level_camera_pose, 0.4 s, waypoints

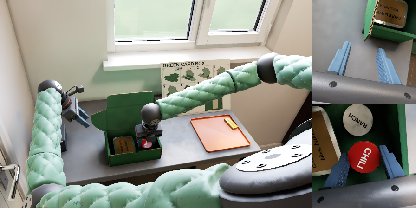R 32 858 793, -5 99 16, 96 0 27, 51. L -239 767 821, 56 82 14, 27 -2 -96, 44. Base. Camera 926, 5 62 78, 100 -9 0
R508715448495599516596500527051 L440692455556582514527498404044 B500500500

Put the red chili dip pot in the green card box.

R508723449495599516596500528049
